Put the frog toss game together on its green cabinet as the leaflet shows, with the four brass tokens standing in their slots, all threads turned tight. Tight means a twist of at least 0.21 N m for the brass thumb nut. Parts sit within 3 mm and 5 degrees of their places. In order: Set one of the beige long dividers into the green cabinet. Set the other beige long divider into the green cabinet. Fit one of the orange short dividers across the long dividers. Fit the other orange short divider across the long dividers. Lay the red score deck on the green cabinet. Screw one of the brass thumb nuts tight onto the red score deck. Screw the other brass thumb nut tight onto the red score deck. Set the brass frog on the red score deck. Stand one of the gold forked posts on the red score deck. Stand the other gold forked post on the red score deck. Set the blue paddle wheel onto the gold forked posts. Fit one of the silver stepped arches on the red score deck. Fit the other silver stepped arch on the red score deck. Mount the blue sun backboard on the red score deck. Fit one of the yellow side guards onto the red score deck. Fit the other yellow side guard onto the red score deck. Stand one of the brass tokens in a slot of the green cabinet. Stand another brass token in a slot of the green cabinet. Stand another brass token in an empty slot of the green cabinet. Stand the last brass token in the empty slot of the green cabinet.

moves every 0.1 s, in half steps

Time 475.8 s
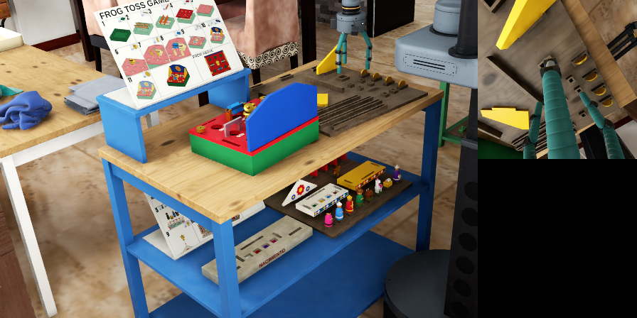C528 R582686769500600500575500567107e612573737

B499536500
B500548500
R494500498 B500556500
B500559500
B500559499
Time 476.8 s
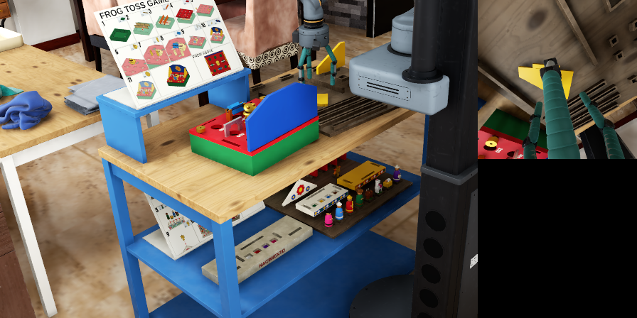C528 R546686736501600500575499566107e576573704

hold
hold
hold
hold
hold
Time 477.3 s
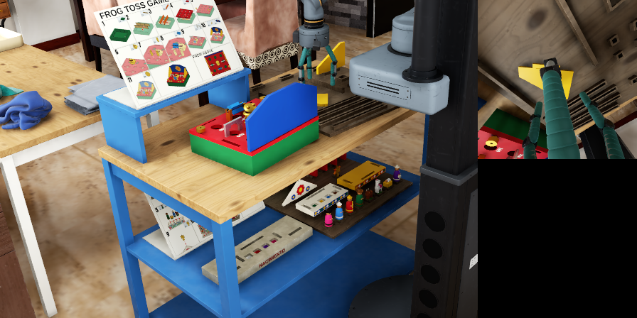C528 R546686736500600500575500566107e576573704

hold
hold
R498516499
R498532496
R498540496498500499500
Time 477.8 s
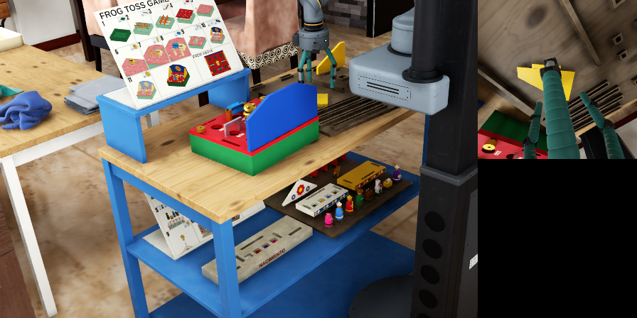C528 R546690736500600500575500566107e575575704

R498538496
R497536498
R498534499
R501526498
R502514501
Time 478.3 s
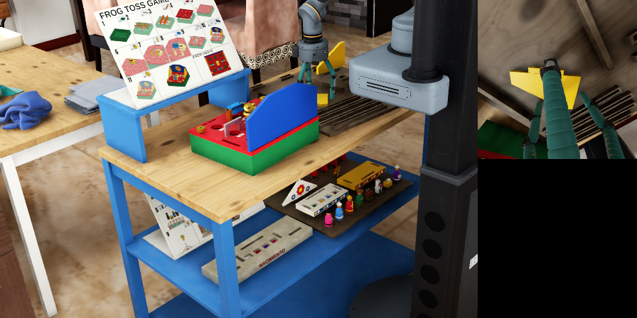C528 R546699735501600499575500566107e573582706

hold
R500500500
R498500499500500500460
R500500500500500500460
R500500500500500500460
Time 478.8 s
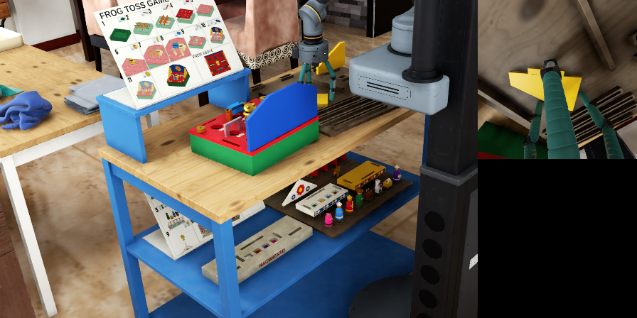C528 R546699735501600499575500566102e573582706

R500500500500500500460
R500500500500500500460
R500502500500500500490
R500502500500500500490
R500502500500500500490
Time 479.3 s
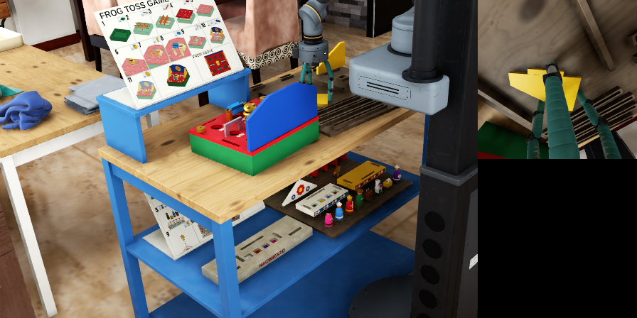C528 R546699735501600499575500566090e573582706

hold
hold
hold
hold
R500470500
R500438500
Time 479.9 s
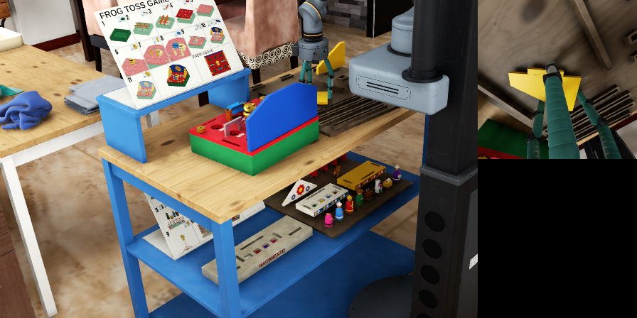C528 R546695735500600499575500566090e573580706

R498410496
R494398488
R481400472498502499500e507434465
R466410455
R453426437498502499500
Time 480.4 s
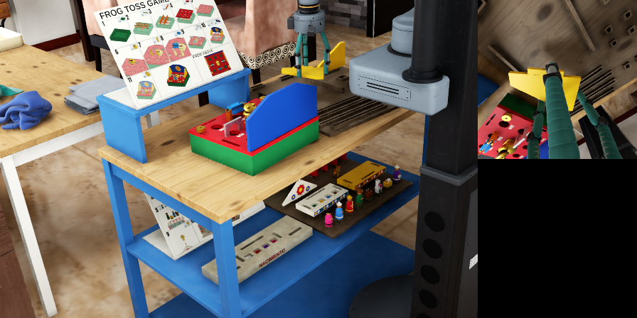C528 R542672730500600499576500566090e576562698

R444442425498504499500
R439460416
R439472413500502500500
R436482411500502500500
R436488411
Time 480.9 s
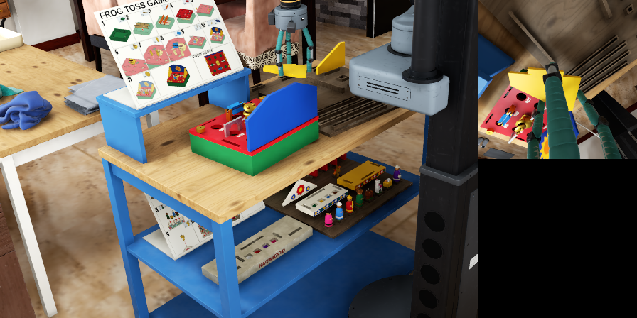C528 R525661706501600500577499563090e568554684

R434494412497502500500
R434496412499504502500e462508455
R436498411499504502500e462514455
R436498411
R436498411499502502500
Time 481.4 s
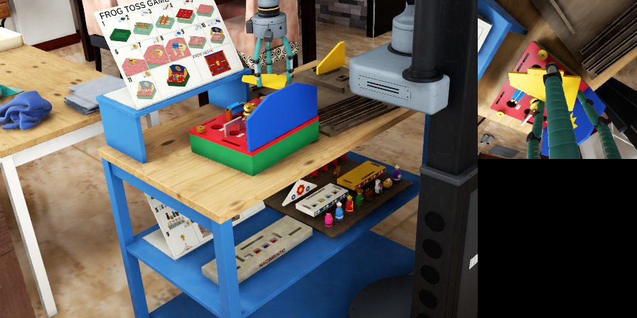C528 R507661682501600500579500561090e557555672

R434500412
R436500411500502500500
R436500411500504500500
R436498411
R436498413499502502500
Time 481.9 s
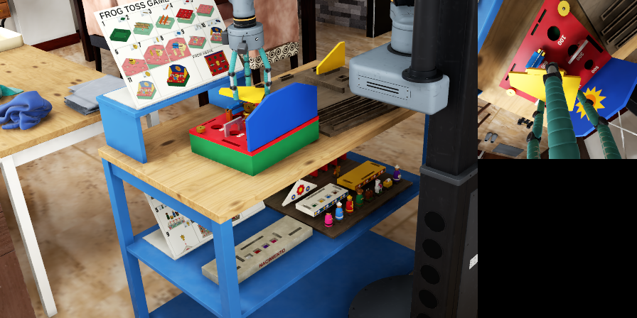C528 R490660658501600500581499559090e543559660

R436498413499504502500e454524455
R434498412e450530453
R436500411502502501500
R436500411500502503500
R436502411500502503500
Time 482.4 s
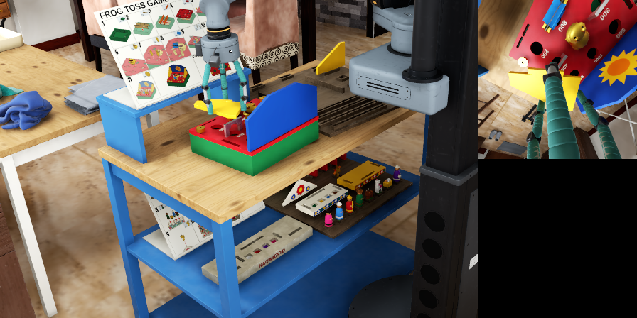C528 R472660634501600500583499556090e528566647

R434500412499502502500
R434506412499504502500
R436512413
R437520412500502503500
R438528415500502503500
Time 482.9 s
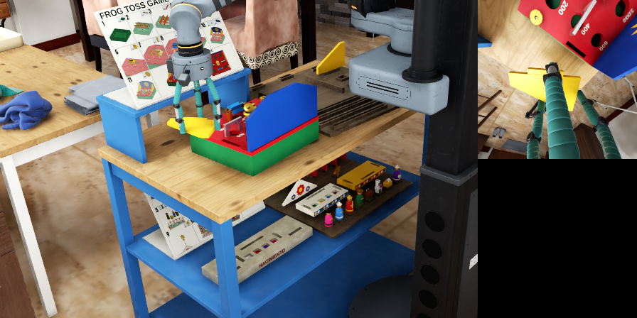C528 R455664611502600500584499554090e510574631

R441544420500502503500
R446558429500502503500
R457578445500502503500
R467590461e471582462
R482594481499502504500
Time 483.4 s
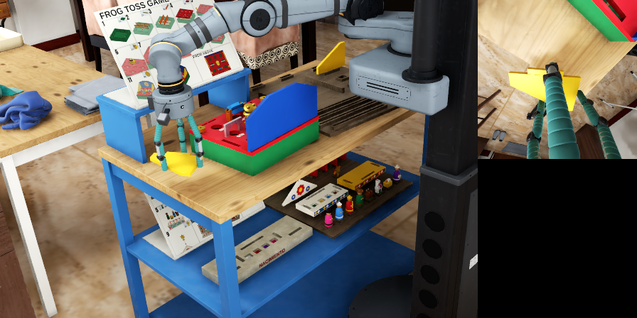C528 R444683595502600500585498552090e497592615

R492590494
R499574502
R499554504
R498528503
hold
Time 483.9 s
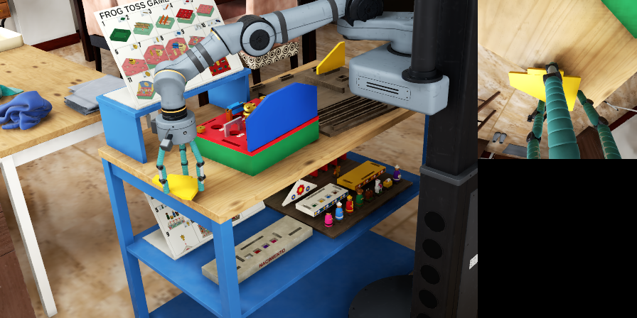C528 R443697595500600500586500552090e496604613

hold
R502500501
hold
hold
hold
R503508502501500498500
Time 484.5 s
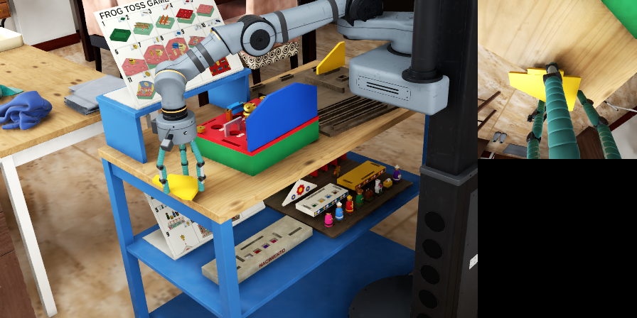C528 R443697595500600500586500552090e496604613

R509518505
R511522506
R511520506
R508518503
R503518500
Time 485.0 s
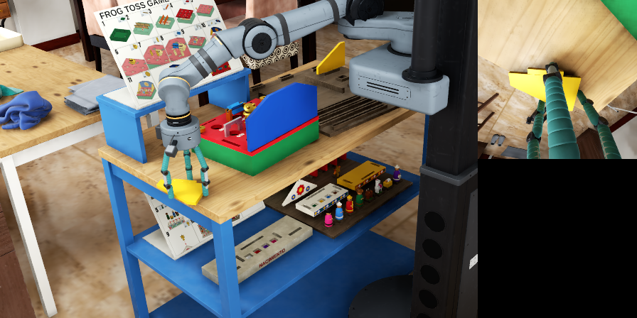C528 R446702596501600500586499552090e497607614

R500512500501500498500
hold
hold
R495512496
R493512492
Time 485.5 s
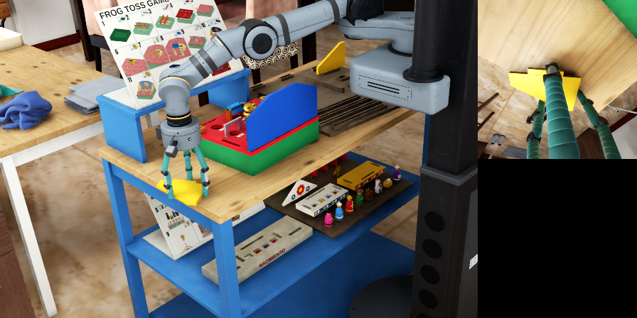C528 R445702596501600500586499552090e497607613

R495512493
R498512496
hold
hold
R500512497501500498516
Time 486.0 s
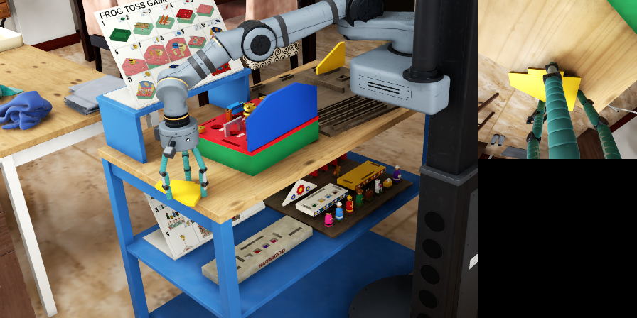C528 R445702595501600500586499552090e496608612

hold
hold
hold
R502500501
R502486501
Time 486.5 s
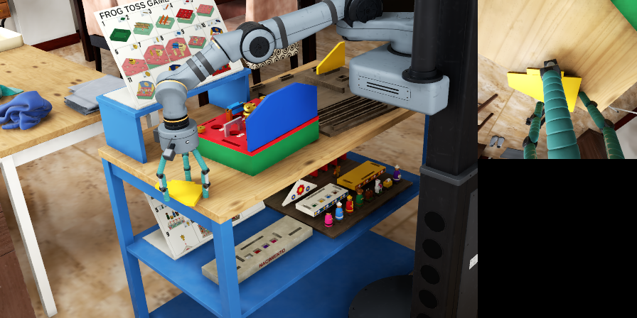C528 R445703595502600501586498552106e496608612

R499468502
R498456499
R500456500
R500472500
R502490501500500500500
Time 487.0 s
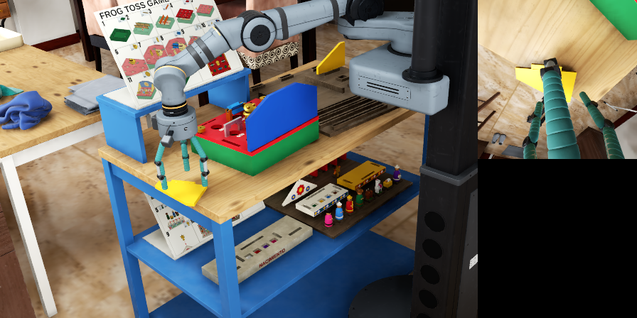C528 R444694595501600501586499552106e496601613

R501500498
hold
hold
hold
R500500500500500500460
R500500500500500500460
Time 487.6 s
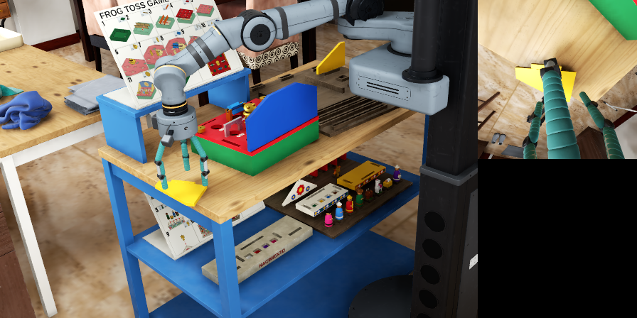C528 R445694595501600501586499552106e496601613

R500500500500500500460
R500500500500500500460
R500500500500500500460
R500500500500500500460
R500500500500500500461
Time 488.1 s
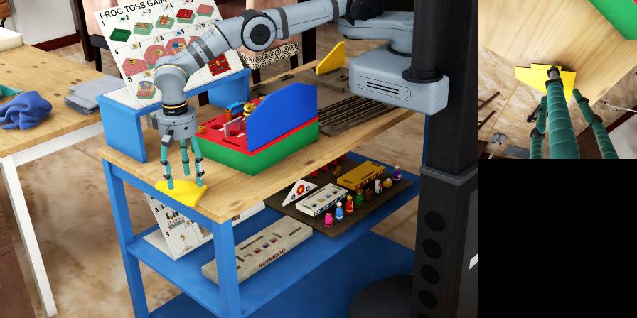C528 R445694595501600501586499552069e496601613

hold
hold
hold
hold
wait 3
B500501500
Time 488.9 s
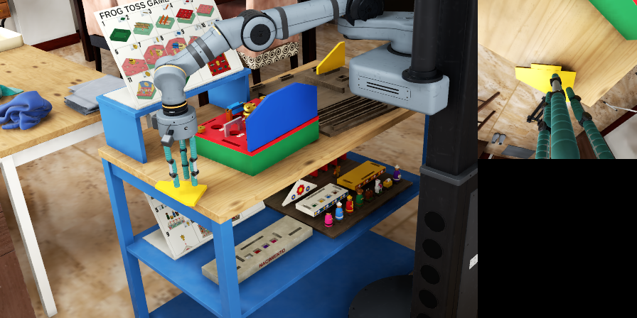C528 R445694595501600501586499552039e496601613

B500505500
B500512500
B500520500
B500526500
B499532500
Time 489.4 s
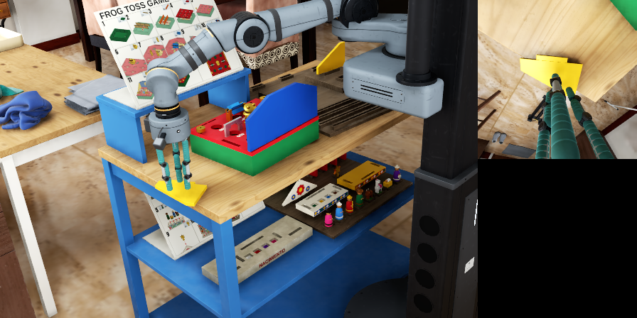C528 R439694590501600501586499552039e491601608

B499538500
B500543500
B500548500
B500553500
B500558500
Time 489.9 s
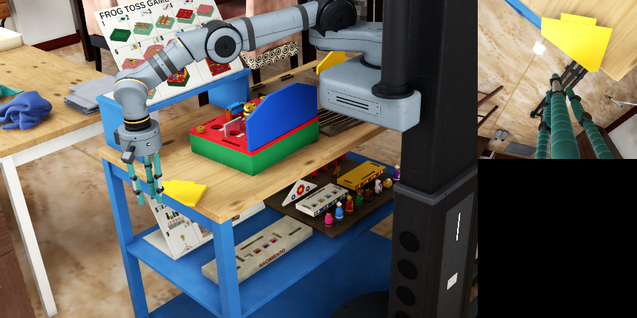C528 R421694574501600501586499552039e473601592

B500562500
B500565500
B499568500
B499570500
B500572500
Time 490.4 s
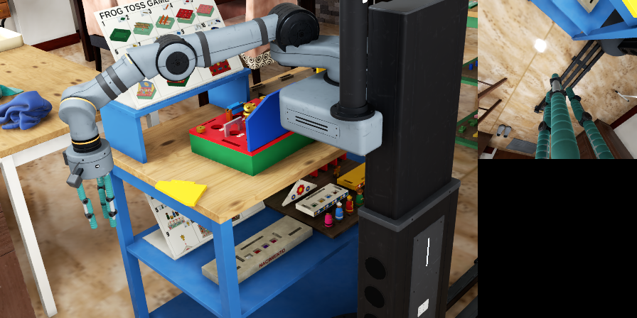C528 R395694549501600501586499552039e447601567

B500573501
B500574501
B500574500
B500573500
B500572500
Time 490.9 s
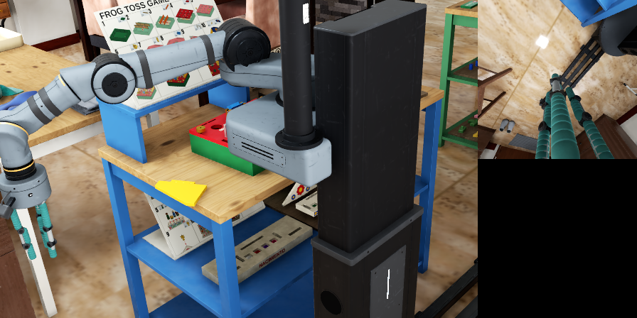C528 R366694522501600501585498552039e418601540

B499570500
B499567500
B500564500
B500561500
B500557500
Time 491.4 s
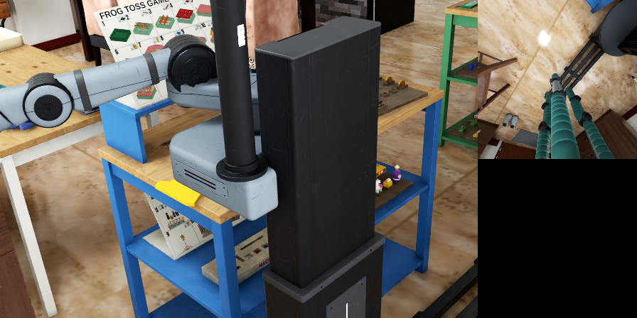C528 R340694498501600501585498552039e391601516

B500552500
B500547500
B500542500
B500537500
B500531500
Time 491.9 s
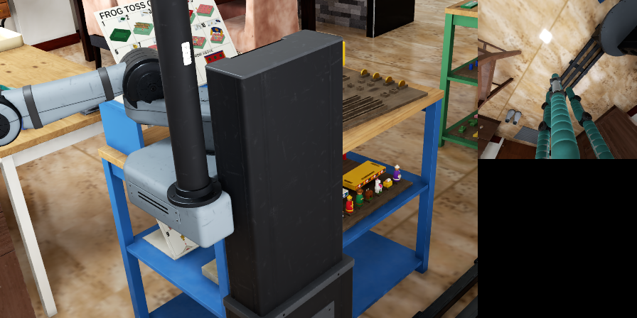C528 R321694481501600501585498552039e373601499

B500525500
B500518500
B500511500
hold
hold
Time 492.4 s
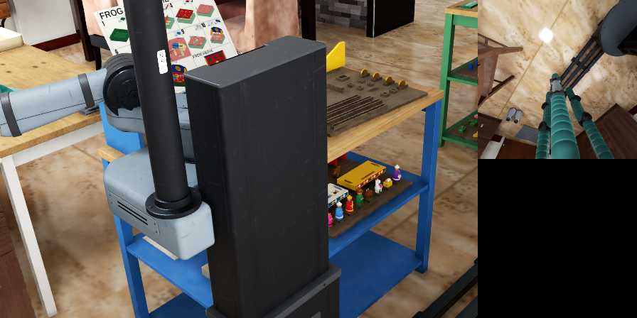C528 R315694475501600501585498552039e367601494

hold
hold
hold
R529508518505500494500
R559512539512498489500
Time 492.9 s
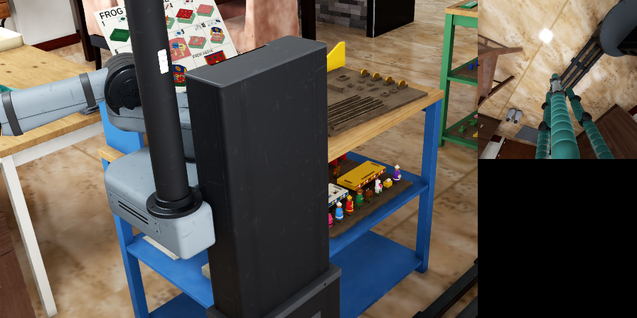C528 R316694476502600501585498552039e368601494

R575508560514496486500
R578502569516496482500
R580500576517498478500
R578498575520496475500
R579498578521496473500
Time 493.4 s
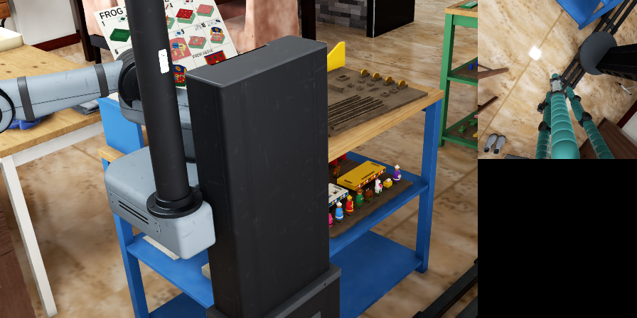C528 R338696495519597517581475552039e372595500

R580498576523496475500
R581498578523496475500e504504511
R580496576521496473500
R579498578521496473500
R580498576522496472500
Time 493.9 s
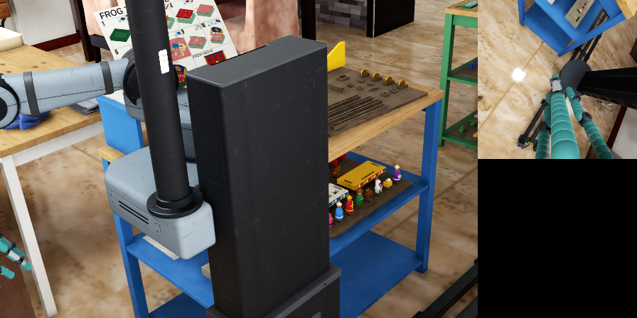C528 R359695516538585536571448548039e374594504

R580496576522498472500
R579496578522498472500
R580496579522496472500
R580496576522496472500
R578496575522498472500
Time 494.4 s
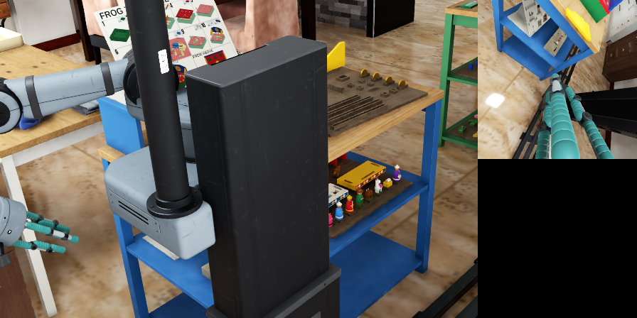C528 R381694536556565552553424537039e373599508

R578496575521498473500
R578494575520498472500
R577494577520498472500
R577496577521498473500e512556533
R577496574521498473500e512558533
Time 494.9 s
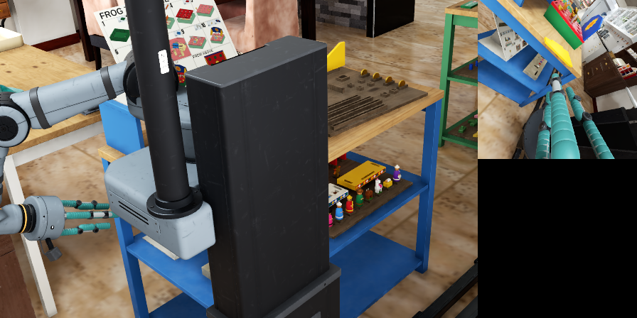C528 R401693557568538563532408522039e374610515

R578496575518498474500e511554537
R577496574517498475500e518554542
R575502573517498475500e522562546
R572510570517498478500
R560528560516498480500
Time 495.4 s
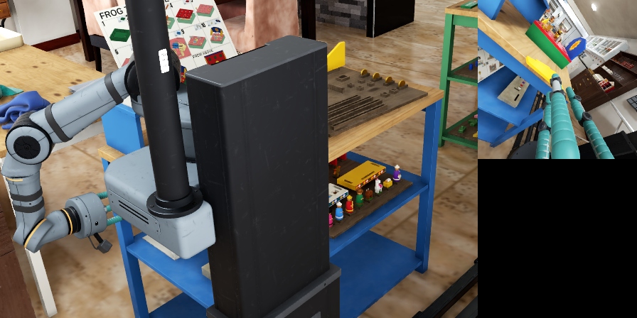C528 R420692574573514567511401508039e379626527

R545544546512498482500
R526550526507498488500
R510544510504498495500
R502528501501498498500
hold
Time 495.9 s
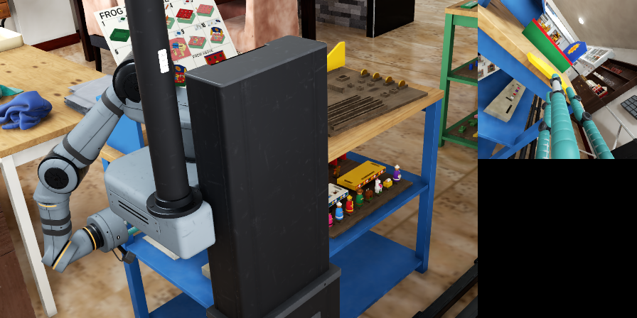C528 R429703583574499568499400499039e389646531

hold
hold
hold
R503496510
R509494520499500502500
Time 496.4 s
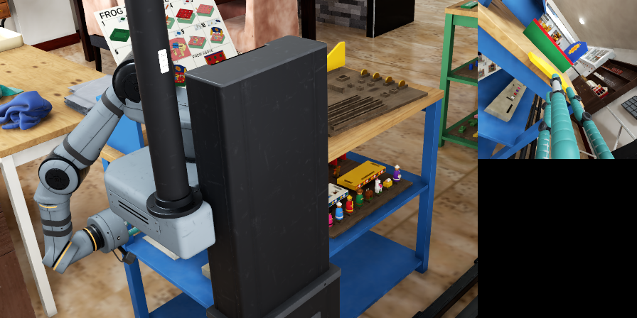C528 R429703583573499568499400500039e389646532

R528496535
R542498541
R535500530
R516500515
hold
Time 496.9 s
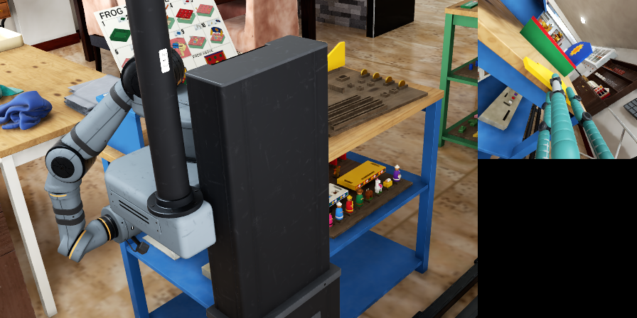C528 R436702591573500568500400500039e391644539

hold
R500500500
R500500500500500500461
hold
hold
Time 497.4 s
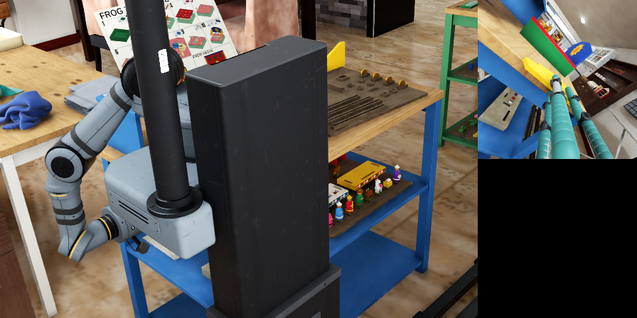C528 R436702591573500568500400500031e391644539

hold
hold
hold
hold
hold
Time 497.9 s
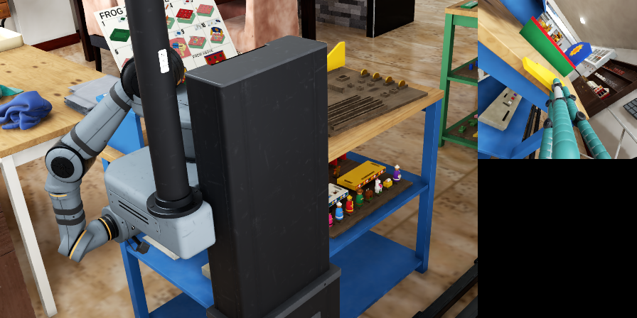C528 R436702591573500568500400500017e391644539

hold
hold
R500476503495500503500
R503450505488502508500
R511438512479506514500
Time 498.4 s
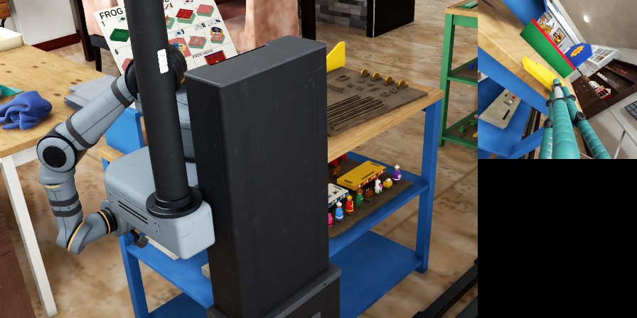C528 R436697592573505569503400505016e386634541

R522440517475510516500
R530446524474510517500
R533452529471510518500
R534460532471510518500
R534464532471510518500
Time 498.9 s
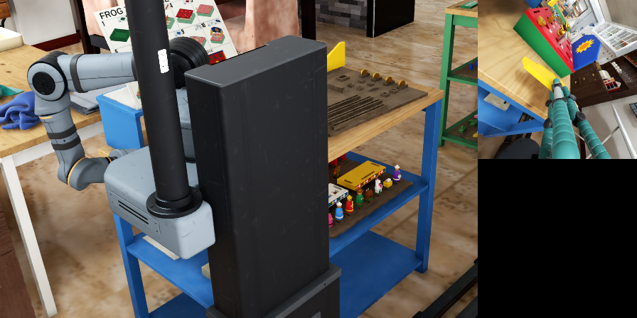C528 R443684598574536557522407530016e388598556

R534468532472508516500
R534470532472508516500
R532472533470508515500
R532472533469508516500
R534472532471508518500
